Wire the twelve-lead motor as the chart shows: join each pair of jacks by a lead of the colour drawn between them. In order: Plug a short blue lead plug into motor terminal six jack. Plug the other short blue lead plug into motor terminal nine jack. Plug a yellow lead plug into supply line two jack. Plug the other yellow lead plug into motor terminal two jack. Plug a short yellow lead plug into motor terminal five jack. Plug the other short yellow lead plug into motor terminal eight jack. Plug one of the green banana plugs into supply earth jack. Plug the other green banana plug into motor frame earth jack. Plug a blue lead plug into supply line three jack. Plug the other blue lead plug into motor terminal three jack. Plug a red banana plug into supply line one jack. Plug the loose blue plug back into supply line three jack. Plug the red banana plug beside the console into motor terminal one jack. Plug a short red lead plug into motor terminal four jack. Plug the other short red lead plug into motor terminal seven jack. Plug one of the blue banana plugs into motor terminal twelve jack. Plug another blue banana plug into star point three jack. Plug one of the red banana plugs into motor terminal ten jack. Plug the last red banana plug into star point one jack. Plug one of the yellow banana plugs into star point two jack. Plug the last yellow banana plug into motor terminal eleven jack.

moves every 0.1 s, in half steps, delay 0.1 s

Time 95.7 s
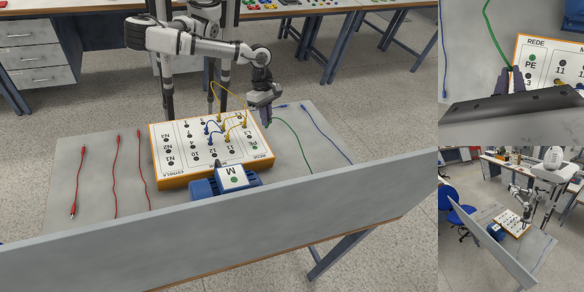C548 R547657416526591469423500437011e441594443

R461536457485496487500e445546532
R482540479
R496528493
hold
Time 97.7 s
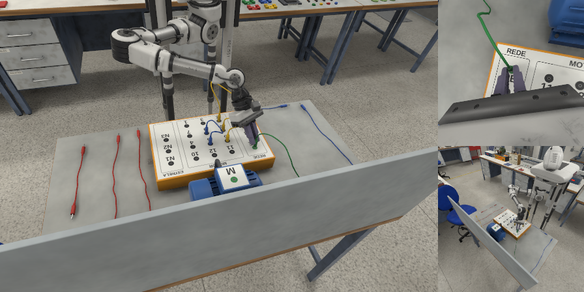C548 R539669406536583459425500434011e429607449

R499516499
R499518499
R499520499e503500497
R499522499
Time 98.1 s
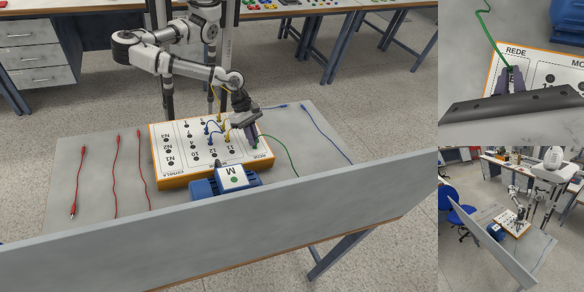C548 R539671406537583459425500434011e429609449

R499526499
R501502499500500500500
R499502499503500503500
hold
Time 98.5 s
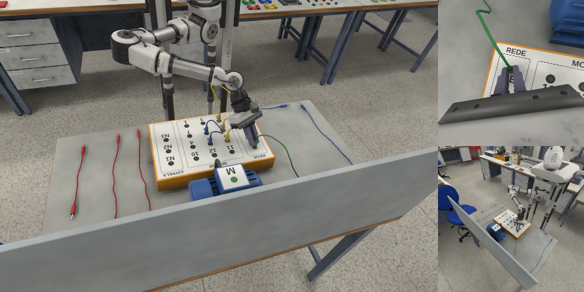C548 R539671406538582457425500434011e429609450

hold
hold
hold
R497502500503502503500
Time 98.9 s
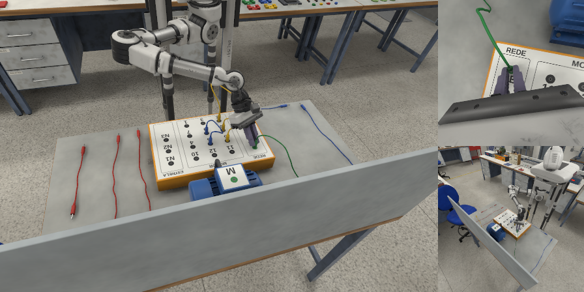C548 R539671406537583458425500434011e429608449

hold
hold
R500500500
R501500499501500501519
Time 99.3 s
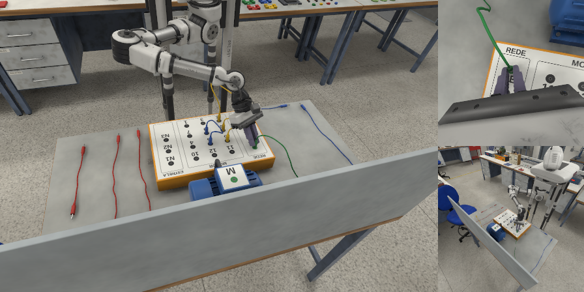C548 R539671406536584459425500434011e430608449

hold
hold
R501500501
hold
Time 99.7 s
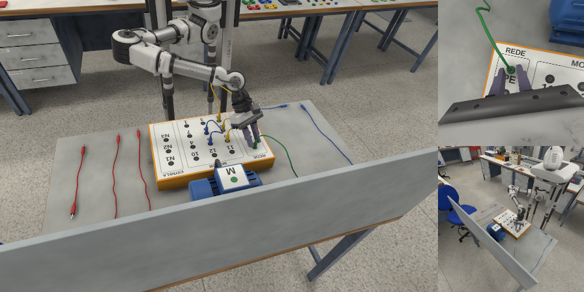C548 R539671406536584459425500434030e430608449

hold
R499496501
R494474508
R487448515e487468518
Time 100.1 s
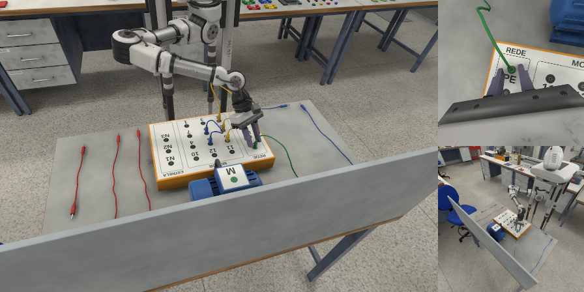C548 R539671406536584459425500434030e430607449

R480416522e476448532
R476396527500498500500e474438542
R481388524504486504500e481440538
R496392513508472509500e498454518
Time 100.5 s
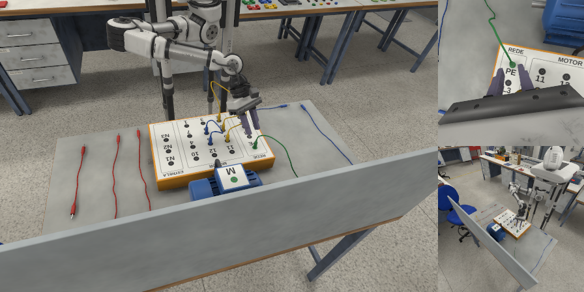C548 R536656410536584459425500434030e426599454

R524418487513460513500
R550448465513452516500
R563474452513448518500
R560486452511446520500
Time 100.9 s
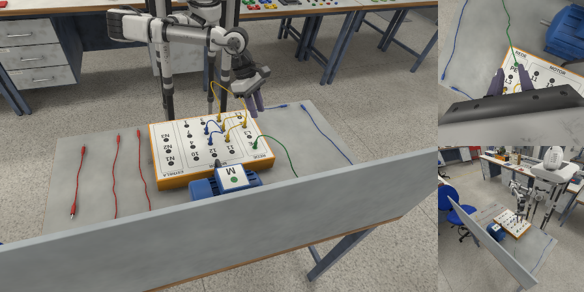C548 R539639409537589475443500418030e431593452

R554496458508446523500e595502437
R551500461505444523500e602498444
R551502461503444523500e602496453
R548504461501446524500
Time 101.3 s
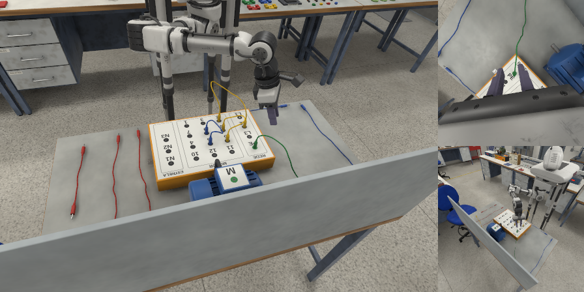C548 R550637400529596494477500403030e450593439

R546506464498446524500
R543508466497446525500
R543510466494446523500
R543512466491446523500e599494490
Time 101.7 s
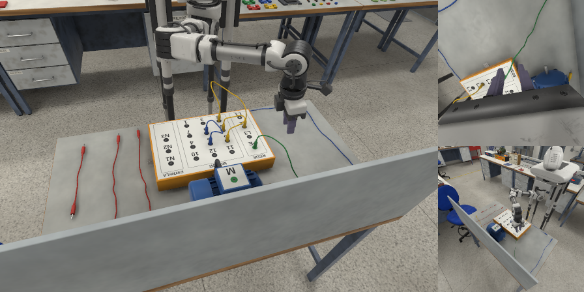C548 R560638393513599503515501401030e472594431

R540514466488444523500e589494497
R538514468487444521500e588496498
R540516469486446520500e579500501
R538520471483446520500e568502503
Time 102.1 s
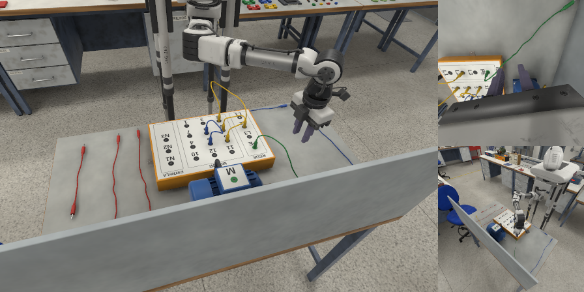C548 R568640386497600499551501414030e490593430

R538520471481444518500e554504506
R537522472481444515500e544504505
R537522472479446513500
R537524472477446511500
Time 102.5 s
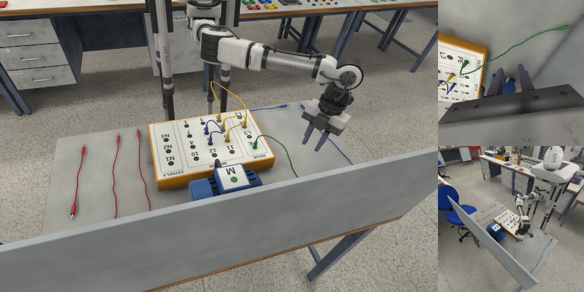C548 R576644381487598485580501440030e503594431

R537526472476446510500
R537528472476444507500
R536530473474446505500e492506497
R536530473475446503500e484506496
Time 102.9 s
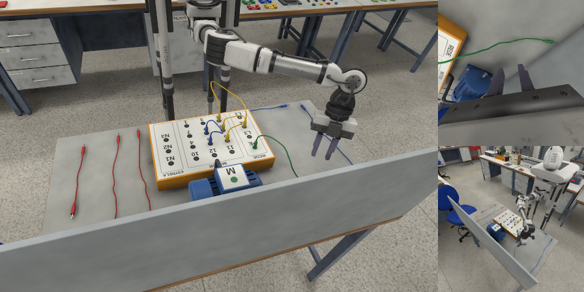C548 R583649375490593465596500473030e505596431

R536532473475446500500e477510494
R537534472475446497500e472518491
R538538471476446496500e472522491
R540538469476446493500
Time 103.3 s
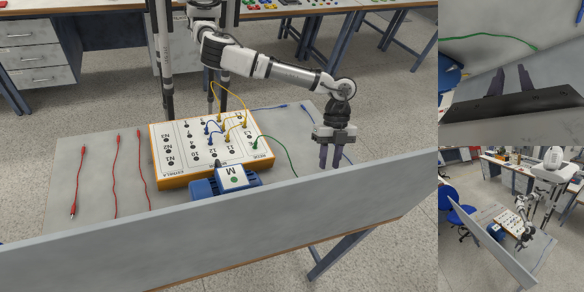C548 R591656370505586449599500511030e502598430

R541540468475446491500
R541544465476446490500
R544548462479448487500
R546554458480450486500
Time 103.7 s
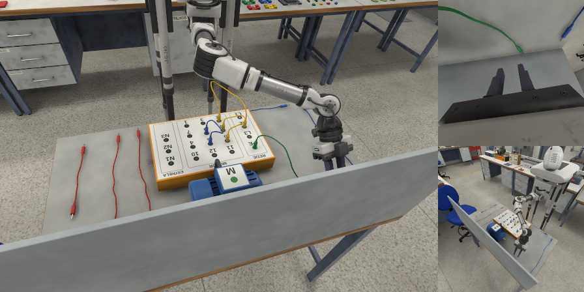C548 R599664363530576442588501547030e497606428

R544558457483456486500
R540560455487464487500
R530554462493478490500e528550503
R517544472497490494500
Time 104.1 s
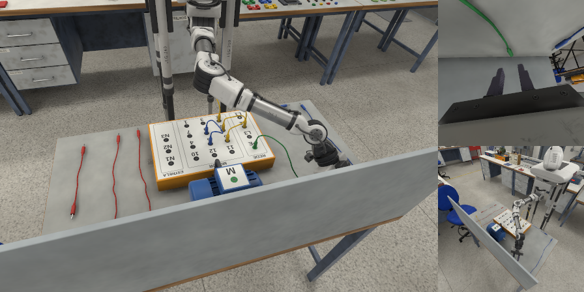C548 R608675356554566448569501572030e497619427

R509524486
R501508493
hold
hold
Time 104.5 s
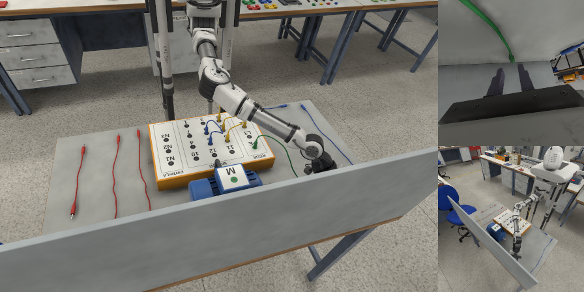C548 R611681352558565450566500576030e501624428

hold
R510514499499500499494
R518530496
R520538495
R513532493
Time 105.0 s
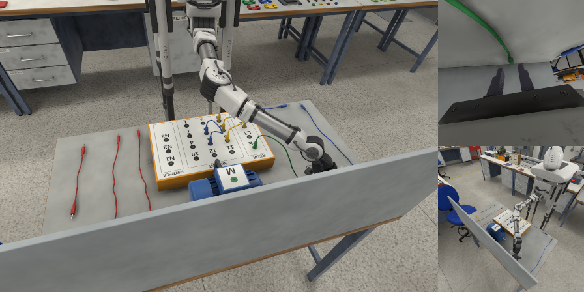C548 R612684352558564450565500576028e503626428

R506518497
R501506499
hold
R500504500500500500476
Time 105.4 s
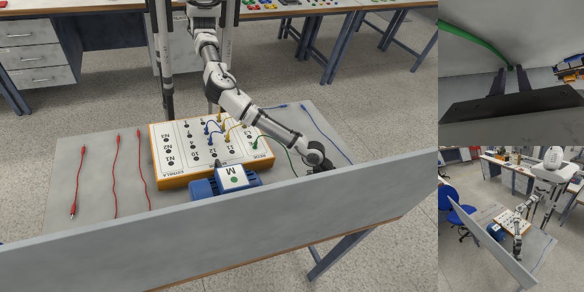C548 R614687351558564449566500576024e506628429

hold
hold
hold
hold
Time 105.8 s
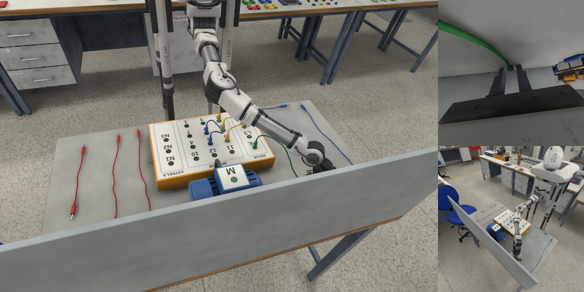C548 R614687351558564449566500575019e506628429

hold
hold
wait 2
R494478514
R483452525503502503500
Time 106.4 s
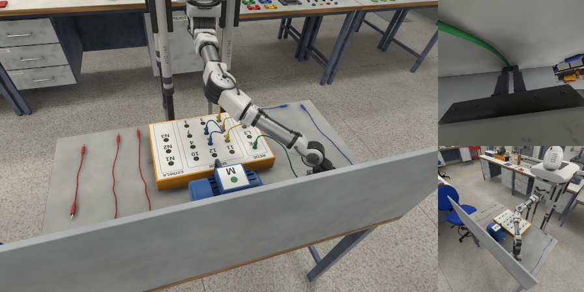C548 R614687350558563449566500575010e506628429

R459422529507514507500e451432487
R443416531513526513500e456418493
R435422525520538517500e476414498
R436432518525546520500
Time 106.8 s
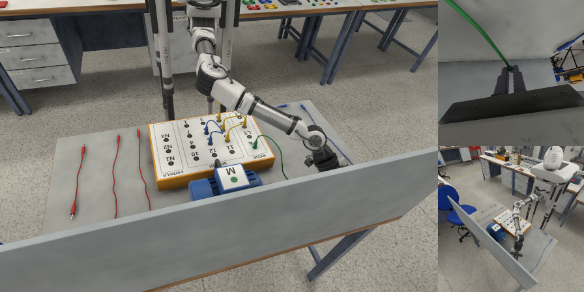C548 R607675356551568447572500569010e497617427

R439442509530550519500
R446450505530552516500
R450456501531552514500
R455458502532552513500
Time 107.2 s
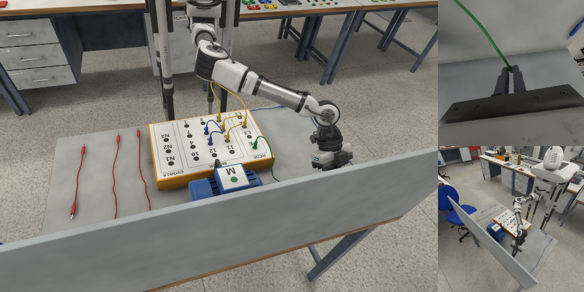C548 R595663358524582448591500542010e499605428

R455460500534552509500
R456460498534554506500
R453462501533554502500
R450462507533552499500e541486513
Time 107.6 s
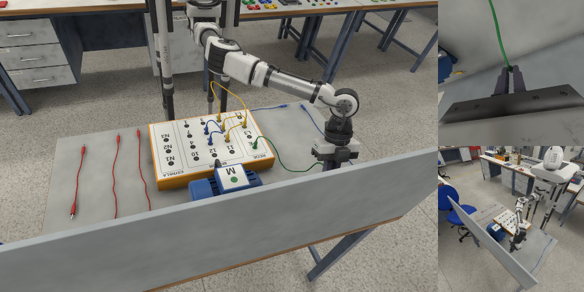C548 R585654358502593463600500507010e509602430

R442464515533552496500
R439462523533552493500
R435464528533552490500
R435464528530552488500
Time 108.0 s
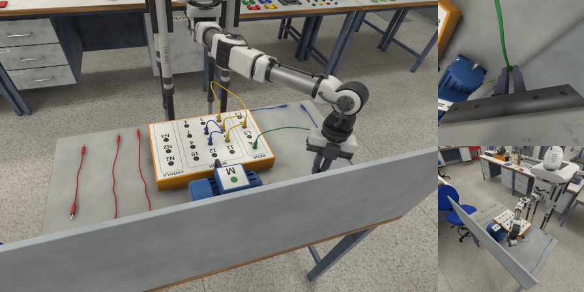C548 R575647361495599485595500470010e512599432

R439466523530552485500
R443466516528552483500
R446468505527552479500e448494492
R448470495523552478500e441496494
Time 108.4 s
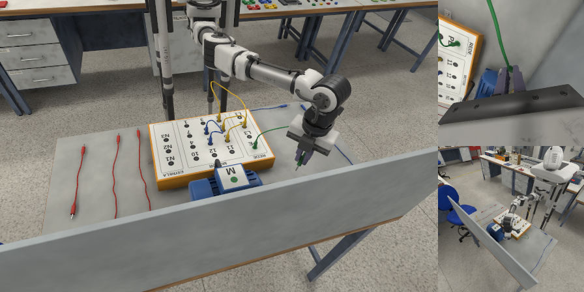C548 R562640365504600505578500438010e503598430

R448472484520552475500e441498494
R449474477519552473500
R447476463517552472500
R442476456513552470500
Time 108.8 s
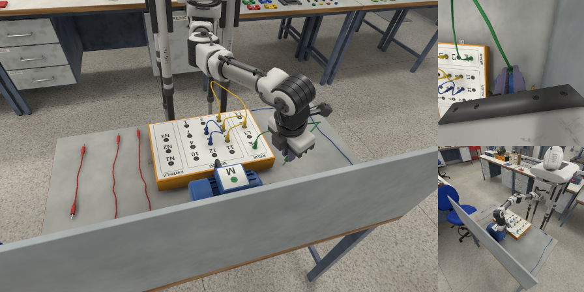C548 R552634363524596515551500414010e491598429

R434480450510552470500
R425480453507552470500
R411484464505550470500e378520516
R403488478502546470500e355524533
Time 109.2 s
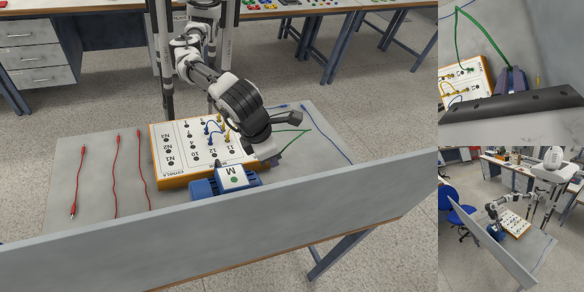C548 R539630353547588509517501401010e477601429

R400502492500538475500e358530544
R411520501499530482500e385538540
R442536501499516490500e428534529
R473542501
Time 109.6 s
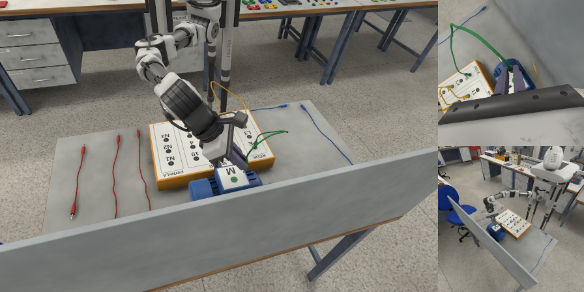C548 R520630351562578494489500401010e450606436

R494530500
hold
hold
hold
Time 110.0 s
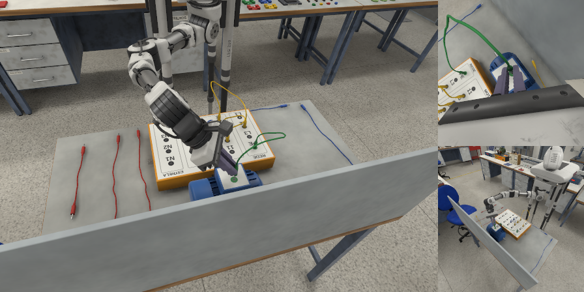C548 R517636351563577492487500401010e446610438

hold
hold
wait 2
R500504503
R499508504
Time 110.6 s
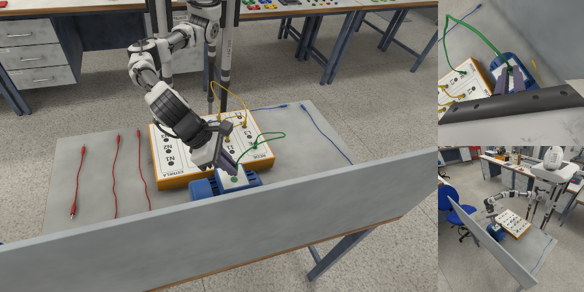C548 R517636351563577492487500401010e446610438

R497512506
R497512503
R499512501
R500512500
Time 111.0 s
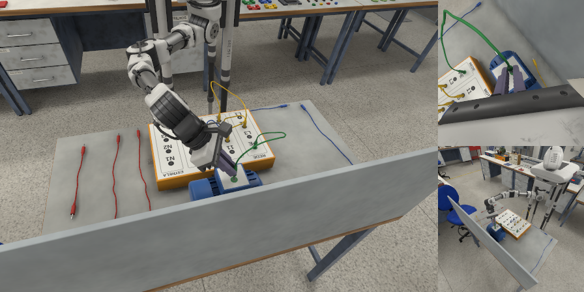C548 R517638352563577492487500401010e444612438

R500512500
R500514500
R499516501
R499514501
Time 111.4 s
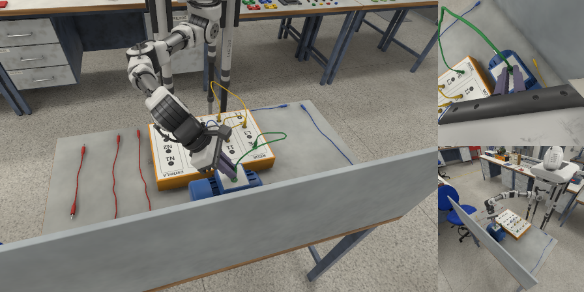C548 R517640351564577492487500401010e444613438

R499518501
R499522501
R499520501
R499522501
